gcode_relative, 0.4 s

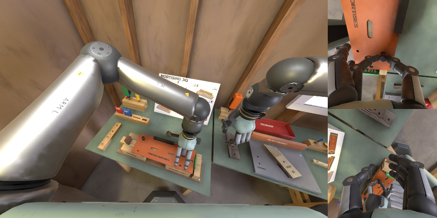R 379 -287 1086, 0 -1 -100, -96 -29 0, 30, tips 0 -25 145, 23 23 146, 0 23 146, -23 23 146. L 358 -101 969, -5 2 -100, 95 -31 -6, 11, tips 0 16 144, 23 -78 145, 0 -12 145, -23 -77 145. Base. Camera 133 -1 1523, 68 1 -74, 1 -100 0

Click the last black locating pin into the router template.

T1 G91 G1 X0.0 Y0.0 Z0.0 A0.0 B0.0 C0.0 S29.8
T2 G91 G1 X-0.7 Y0.4 Z-7.3 A0.0 B0.0 C0.0 S0.0
T2 M100 (thumb) 0.0 -1.2 -1.2
